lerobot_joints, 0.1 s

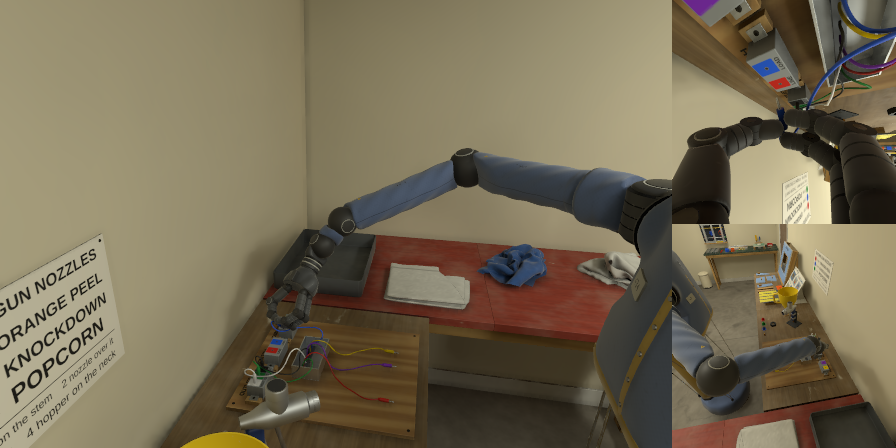R joints 88 51 -108 87 -27 23 -18, 934 -232 120, 30 69 -66, -90 43 5, 0, tips 0 -12 159, 15 9 160, -15 6 159. Torso joints 795. Base. Camera 511 789 842, 23 -91 -36, -97 -25 1
{"j1.pos": 88.5, "j2.pos": 51.2, "j3.pos": -107.8, "j4.pos": 86.6, "j5.pos": -26.8, "j6.pos": 22.8, "j7.pos": -18.2, "grip.pos": 0, "thumb_x.pos": 0.0, "thumb_y.pos": -12.4, "thumb_z.pos": 158.9, "index_x.pos": 15.2, "index_y.pos": 9.1, "index_z.pos": 160.4, "middle_x.pos": -15.2, "middle_y.pos": 6.2, "middle_z.pos": 159.5, "t1.pos": 794.7, "forward.pos": 0.0, "left.pos": 0.0, "turn_left.pos": 0.0}

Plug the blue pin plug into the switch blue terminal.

{"j1.pos": 86.7, "j2.pos": 48.7, "j3.pos": -109.0, "j4.pos": 81.7, "j5.pos": -22.3, "j6.pos": 27.3, "j7.pos": -22.7, "grip.pos": 0, "thumb_x.pos": 0.0, "thumb_y.pos": -7.6, "thumb_z.pos": 156.3, "index_x.pos": 15.2, "index_y.pos": 3.6, "index_z.pos": 157.8, "middle_x.pos": -15.2, "middle_y.pos": 3.9, "middle_z.pos": 158.2, "t1.pos": 794.2, "forward.pos": 0.0, "left.pos": 0.0, "turn_left.pos": 0.0}
